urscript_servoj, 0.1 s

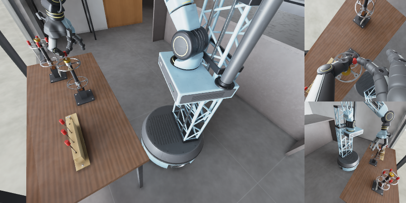R joints 63 36 72 115 121 -54 -14, 676 -127 1040, 23 -18 -96, -61 -79 0, 8, tips 0 -18 175, 30 98 176, 0 13 177, -30 94 176. Torso joints 471. Base. Camera 396 605 1422, -18 -64 -75, -98 21 5
servoj([1.1002, 0.6211, 1.2583, 2.0081, 2.1090, -0.9401, -0.2379])
rq_move(241)
set_thumb([0.000, -0.018, 0.175])
set_index([0.030, 0.098, 0.176])
set_middle([0.000, 0.013, 0.177])
set_ring([-0.030, 0.094, 0.176])
set_torso([0.471])
set_base([0.000, 0.000, 0.0000])

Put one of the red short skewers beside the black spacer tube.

servoj([1.0908, 0.6273, 1.2444, 2.0146, 2.0953, -0.9300, -0.2254])
rq_move(255)
set_thumb([0.000, -0.010, 0.172])
set_index([0.030, 0.098, 0.175])
set_middle([0.000, 0.000, 0.172])
set_base([0.000, 0.000, 0.0003])
